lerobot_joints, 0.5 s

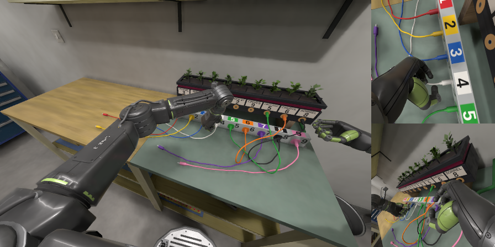R joints 33 61 -14 64 135 -73 5, 519 -399 168, -3 98 -20, 100 3 -1, 9, tips 17 30 106, 18 65 108, 6 43 74, -9 40 66, -21 39 59. L joints 84 2 -82 64 66 -93 165, 593 -42 65, 35 -50 -79, 7 -83 55, 9, tips 18 -30 106, 18 -64 108, 6 -43 74, -10 -40 66, -21 -39 59. Torso joints 389. Base. Camera 105 13 504, 72 15 -68, 20 -98 0
{"right_j1.pos": 33.4, "right_j2.pos": 61.1, "right_j3.pos": -14.1, "right_j4.pos": 63.8, "right_j5.pos": 135.4, "right_j6.pos": -72.6, "right_j7.pos": 4.9, "right_grip.pos": 9, "right_thumb_x.pos": 17.2, "right_thumb_y.pos": 30.2, "right_thumb_z.pos": 106.2, "right_index_x.pos": 17.5, "right_index_y.pos": 64.6, "right_index_z.pos": 107.6, "right_middle_x.pos": 6.4, "right_middle_y.pos": 43.3, "right_middle_z.pos": 74.3, "right_ring_x.pos": -9.5, "right_ring_y.pos": 40.3, "right_ring_z.pos": 66.0, "right_little_x.pos": -21.4, "right_little_y.pos": 38.9, "right_little_z.pos": 59.5, "left_j1.pos": 83.8, "left_j2.pos": 2.4, "left_j3.pos": -81.8, "left_j4.pos": 64.3, "left_j5.pos": 65.6, "left_j6.pos": -92.6, "left_j7.pos": 165.5, "left_grip.pos": 10, "left_thumb_x.pos": 18.0, "left_thumb_y.pos": -29.8, "left_thumb_z.pos": 105.9, "left_index_x.pos": 17.5, "left_index_y.pos": -64.3, "left_index_z.pos": 107.9, "left_middle_x.pos": 5.9, "left_middle_y.pos": -43.5, "left_middle_z.pos": 74.0, "left_ring_x.pos": -9.9, "left_ring_y.pos": -39.9, "left_ring_z.pos": 66.2, "left_little_x.pos": -21.3, "left_little_y.pos": -38.8, "left_little_z.pos": 59.3, "t1.pos": 389.0, "forward.pos": 0.0, "left.pos": 0.0, "turn_left.pos": 0.0}

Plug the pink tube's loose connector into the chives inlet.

{"right_j1.pos": 33.5, "right_j2.pos": 61.1, "right_j3.pos": -14.1, "right_j4.pos": 63.8, "right_j5.pos": 135.3, "right_j6.pos": -72.6, "right_j7.pos": 4.9, "right_grip.pos": 9, "right_thumb_x.pos": 16.9, "right_thumb_y.pos": 30.0, "right_thumb_z.pos": 106.1, "right_index_x.pos": 17.3, "right_index_y.pos": 64.3, "right_index_z.pos": 107.5, "right_middle_x.pos": 6.4, "right_middle_y.pos": 43.5, "right_middle_z.pos": 73.8, "right_ring_x.pos": -9.5, "right_ring_y.pos": 40.5, "right_ring_z.pos": 65.4, "right_little_x.pos": -21.6, "right_little_y.pos": 39.4, "right_little_z.pos": 59.3, "left_j1.pos": 83.4, "left_j2.pos": 14.2, "left_j3.pos": -80.1, "left_j4.pos": 83.9, "left_j5.pos": 62.4, "left_j6.pos": -89.4, "left_j7.pos": 164.9, "left_grip.pos": 10, "left_thumb_x.pos": 18.0, "left_thumb_y.pos": -29.8, "left_thumb_z.pos": 105.9, "left_index_x.pos": 17.3, "left_index_y.pos": -64.1, "left_index_z.pos": 107.8, "left_middle_x.pos": 5.8, "left_middle_y.pos": -43.5, "left_middle_z.pos": 74.0, "left_ring_x.pos": -9.9, "left_ring_y.pos": -39.8, "left_ring_z.pos": 66.2, "left_little_x.pos": -21.0, "left_little_y.pos": -38.8, "left_little_z.pos": 59.3, "t1.pos": 389.0, "forward.pos": 0.0, "left.pos": 0.0, "turn_left.pos": 0.0}
